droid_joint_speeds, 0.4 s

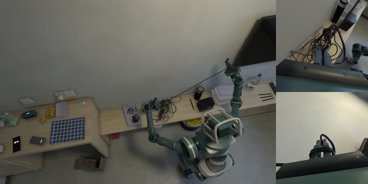R joints 53 44 9 114 55 -35 -66, 470 -350 781, 72 26 64, -50 -44 74, 9. L joints 56 38 -47 69 100 -74 -62, 591 180 244, 16 -73 -67, -97 -22 0, 5. Torso joints 182. Base. Camera -151 631 1998, 48 -15 -86, -40 -91 -7

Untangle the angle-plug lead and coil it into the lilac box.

[0.03, 0.06, 0.00, -0.05, 0.09, 0.01, -0.03, 1.00, 0.00, 0.00, 0.00, 0.00, 0.00, 0.00, 0.00, 1.00, 0.000, 0.000, 0.000, 0.000]
